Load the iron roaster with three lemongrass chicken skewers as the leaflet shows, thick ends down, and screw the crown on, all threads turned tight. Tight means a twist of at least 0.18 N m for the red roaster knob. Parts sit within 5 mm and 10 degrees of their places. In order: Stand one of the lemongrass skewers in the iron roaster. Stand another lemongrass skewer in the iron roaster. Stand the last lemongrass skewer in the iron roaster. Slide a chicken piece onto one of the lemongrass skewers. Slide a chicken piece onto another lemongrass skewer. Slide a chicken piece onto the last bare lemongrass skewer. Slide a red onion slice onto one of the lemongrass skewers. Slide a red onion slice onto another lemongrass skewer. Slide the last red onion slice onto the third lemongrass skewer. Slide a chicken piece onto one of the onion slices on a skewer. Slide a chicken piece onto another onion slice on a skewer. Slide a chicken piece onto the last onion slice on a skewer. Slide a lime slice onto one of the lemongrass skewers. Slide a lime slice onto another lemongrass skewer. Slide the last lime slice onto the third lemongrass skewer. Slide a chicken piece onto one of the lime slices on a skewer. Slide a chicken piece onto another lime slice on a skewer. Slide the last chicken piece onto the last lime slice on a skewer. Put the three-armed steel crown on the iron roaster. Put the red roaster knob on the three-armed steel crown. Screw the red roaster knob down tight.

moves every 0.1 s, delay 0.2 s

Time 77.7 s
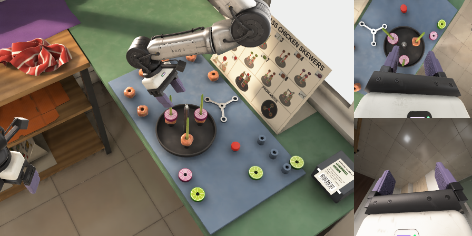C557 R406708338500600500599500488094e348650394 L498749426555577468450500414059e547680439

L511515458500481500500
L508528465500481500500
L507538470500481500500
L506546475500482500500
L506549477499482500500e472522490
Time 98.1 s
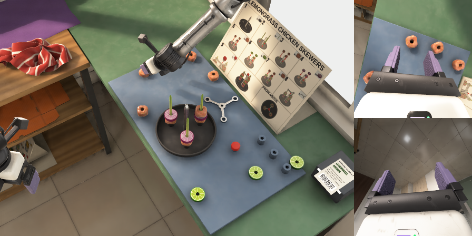C557 R406708338500600500599500488094e348650394 L472780490459577549577501564056e546686491

L492506511
L497502504
hold
L500500500
hold
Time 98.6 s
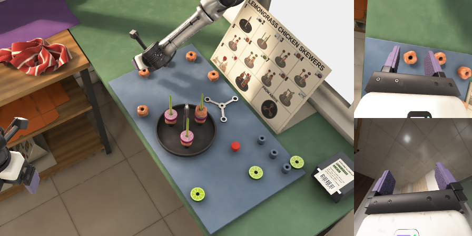C557 R406708338500600500599500488094e348650394 L465785498465577554584501554056e538693494

hold
L500511499
L499522499
L498526499
L499522500
L501517500
L501512500
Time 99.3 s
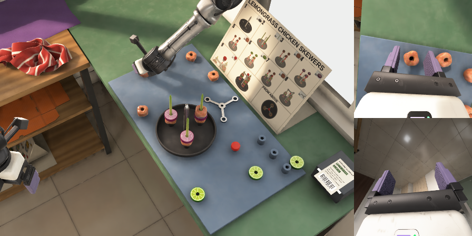C557 R406708338500600500599500488094e348650394 L465793498465577554584501554056e532698493

L500507500
hold
hold
hold
L501500500501500499478
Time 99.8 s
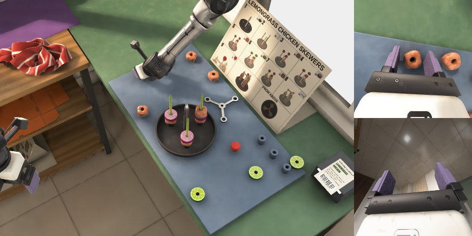C557 R406708338500600500599500488094e348650394 L465797498465577554584501554056e530700493

hold
L500500499500500500500
hold
hold
hold
hold
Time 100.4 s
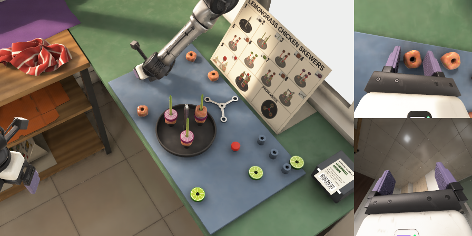C557 R406708338500600500599500488094e348650394 L465797498465577554584500554049e530700493

hold
hold
hold
L502484496500500500492
L505469490
L512462477
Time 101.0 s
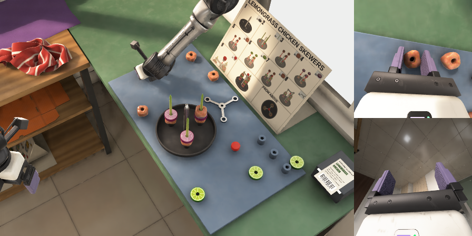C557 R406708338500600500599500488094e348650394 L465795497465577554584500554039e532699493

L517463465
L519463459500500500504
L520463458
L520464458
L520464457
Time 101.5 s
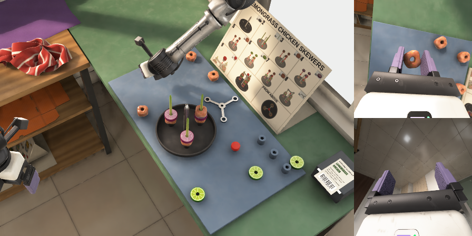C557 R406708338500600500599500488094e348650394 L472778483465577554584500554039e543690487

L520464458
L519464458
L520464458
L520465457
L522472455501502501500
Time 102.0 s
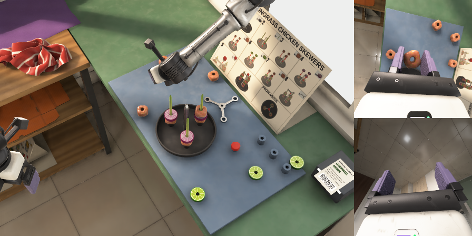C557 R406708338500600500599500488094e348650394 L484757460465577554584500554039e556676473

L523480452501504500500
L524490448500506500500
L525497448500507500500
L525501449500508500500
L525502451500508500500
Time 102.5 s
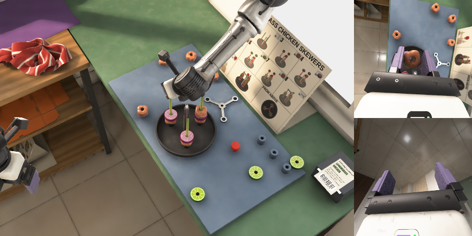C557 R406708338500600500599500488094e348650394 L497748435469576557588500548039e558671461

L520501459500507500500
L514501471500505500500
L508501485
hold
hold
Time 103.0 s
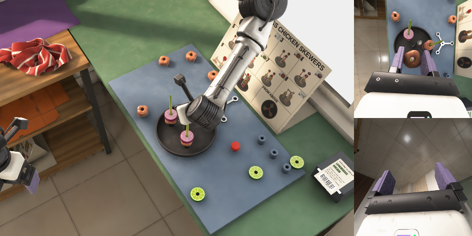C557 R406708338500600500599500488094e348650394 L506749417475576560592500539039e554676452

hold
hold
L500509500
L500517500
L499524501
L500527500499500499500
